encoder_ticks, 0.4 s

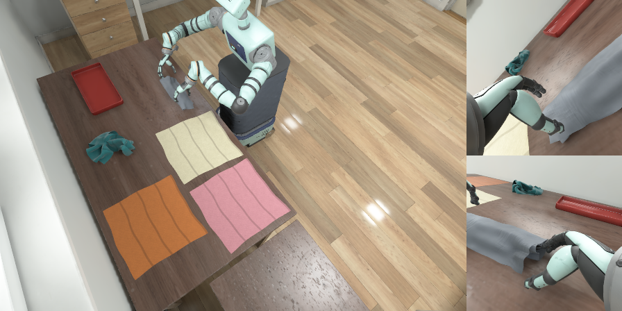R joints 42 53 -16 121 81 -84 87, 538 -154 824, -6 57 -82, 100 0 -7, 66, tips 13 0 105, 18 78 105, 3 79 106. L joints 82 49 -51 114 85 -113 112, 566 83 860, 0 -5 -100, -100 0 0, 66, tips 13 0 104, 17 -78 105, 3 -79 105. Torso joints 121. Base. Camera 942 1040 1965, -31 -38 -87, -82 56 5
2526,2648,1870,3427,2969,1097,3037,66,13,0,105,18,78,105,3,79,106,2985,2604,1462,3349,3011,761,3319,66,13,0,104,17,-78,105,3,-79,105,121,0,0,2048

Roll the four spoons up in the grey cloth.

2537,2641,1858,3429,2961,1091,3051,66,13,0,105,18,79,106,3,79,106,2985,2605,1462,3349,3011,761,3319,66,13,0,104,17,-78,105,3,-79,105,121,0,0,2048
